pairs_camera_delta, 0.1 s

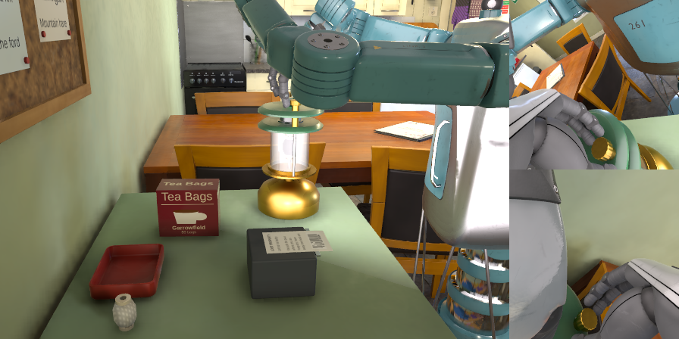R 81 -192 1045, 0 95 32, -85 -17 51, 36, tips 15 21 124, 24 72 125, 6 72 125. L 88 -154 938, 0 95 32, -73 22 -65, 36, tips 15 -21 124, 24 -72 125, 6 -72 125. Base. Camera 441, 0 -95 -32

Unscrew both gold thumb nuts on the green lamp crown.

R: position x=-1 y=+0 z=+1 rotation rx=+0.0 ry=-0.7 rz=-0.2 grip=-21 thumb thumb_x=+0 thumb_y=+11 thumb_z=+0 index index_x=+0 index_y=-11 index_z=+0 middle middle_x=+0 middle_y=-10 middle_z=+0 | L: position x=+1 y=-1 z=-2 rotation rx=-0.3 ry=-0.5 rz=-0.2 grip=-19 thumb thumb_x=+0 thumb_y=-8 thumb_z=+0 index index_x=+0 index_y=+8 index_z=+0 middle middle_x=+0 middle_y=+7 middle_z=+0 | base forward=+0 left=+0 turn_left=+0.0
